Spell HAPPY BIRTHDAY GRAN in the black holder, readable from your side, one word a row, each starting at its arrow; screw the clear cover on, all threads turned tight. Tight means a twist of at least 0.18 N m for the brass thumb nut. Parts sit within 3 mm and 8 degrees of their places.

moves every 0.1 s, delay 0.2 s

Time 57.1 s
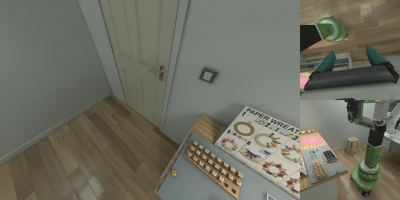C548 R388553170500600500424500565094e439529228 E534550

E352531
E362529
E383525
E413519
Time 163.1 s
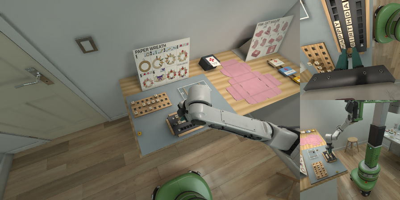C561 R546637296500600500535500406017e621582255 E480561

R506525488e501506481
R502521496e495511485
R500514499e495508491
R500509500
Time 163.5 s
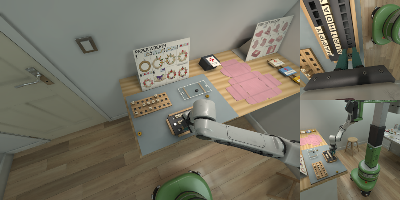C561 R549646289500600500535500406017e623583247 E480561

hold
R500501500
R500500500
hold
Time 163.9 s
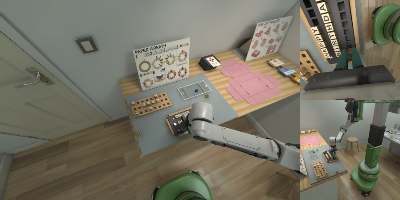C561 R549648289500600500535500406017e623584246 E480561

hold
R500501500
R500504500
R500508500
R500510499
R500509499
R500507500
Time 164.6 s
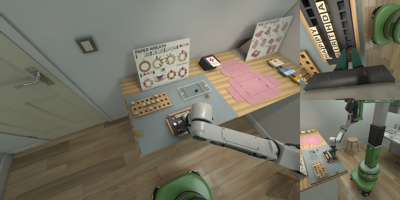C561 R549651289500600500535500406017e622584246 E480561

hold
hold
hold
R500500500500500500511
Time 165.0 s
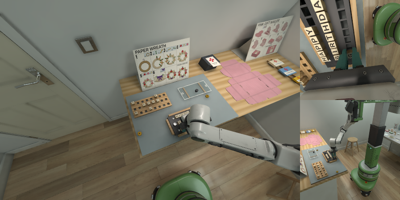C561 R549653289500600500535500406017e622585246 E480561

hold
hold
hold
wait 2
R500495500
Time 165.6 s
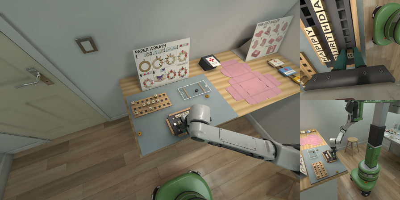C561 R549653289500600500535500406028e622585246 E480561

R500487500
R491480503
R474475509e482513519
R459479514e467523528
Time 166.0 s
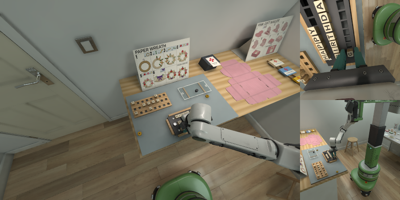C561 R548649289500600500535500406028e622584247 E480561

R450489517
R446497518
R445500519e455512543
R445500519e459499550
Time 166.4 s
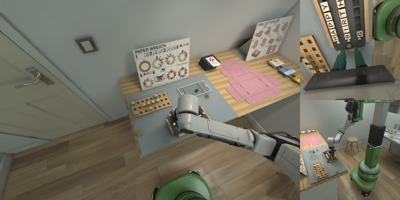C561 R529643296500600500535500406028e606594260 E480561

R445500520e458494550
R444499520e453497539
R444499520e450500531
R445500520
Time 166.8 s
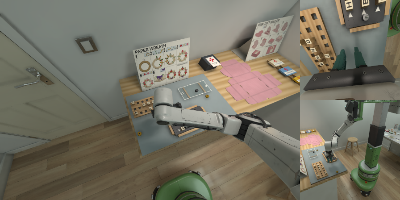C561 R506643304501600499535499406028e587593279 E480561

R445502520
R450506519
R459514516
R473520511
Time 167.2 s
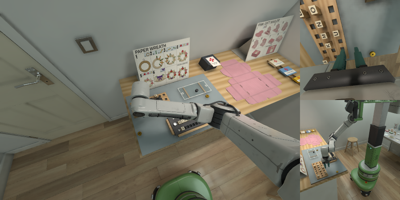C561 R484644311501600499535499406028e566592289 E480561

R487522506
R497518503
R500511502
R500505501
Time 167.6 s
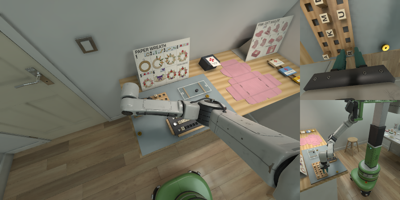C561 R477652314501600499535499406028e558592290 E480561

hold
hold
hold
R501500500501500500482
hold
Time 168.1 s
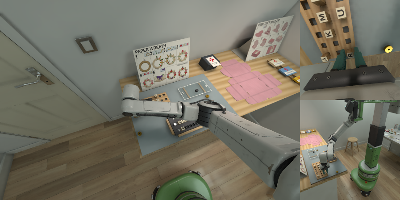C561 R477654314500600500535500406028e558592289 E480561

R500500500500500500500
hold
hold
hold
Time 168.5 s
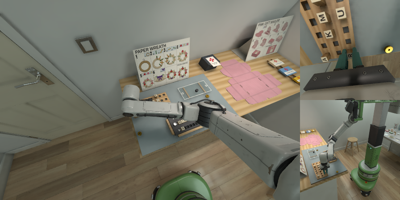C561 R477654314500600500535500406017e559593289 E480561

R500495500
R500486500
R503473499e506493507
R509460498e511491508
R522459494e522492505
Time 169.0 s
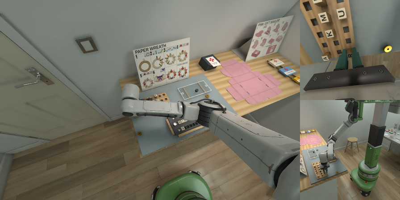C561 R477650314500600500535500406017e559591290 E480561

R538470489e540488505
R550485484e555481505
R556495482e559485495
R558500482e557493482
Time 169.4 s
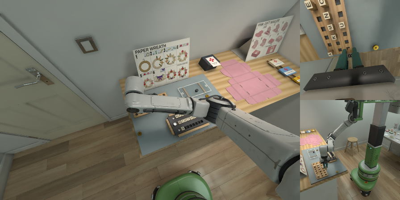C561 R488636311500600501535501406017e575586293 E480561

R558501482e555496474
R558500482e554493471
R557500482e554489469
R557501482
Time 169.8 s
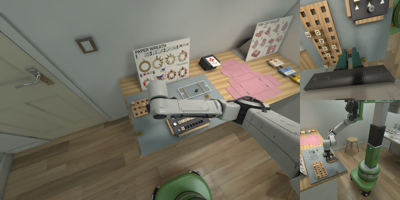C561 R511636304500600501535501406017e598583283 E480561

R558501482
R557501482e549481458
R556503482e544484451
R549510485e534486454
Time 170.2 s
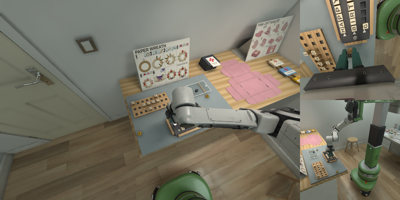C561 R535636297500600501535501406017e619576268 E480561

R536519489e522490465
R522524493e510496479
R510524497e502503490
R502518499
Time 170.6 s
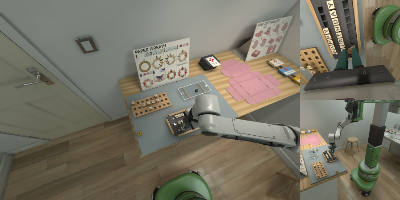C561 R553642291500600500535500406017e629572253 E480561

R499511500
R500505500
hold
hold
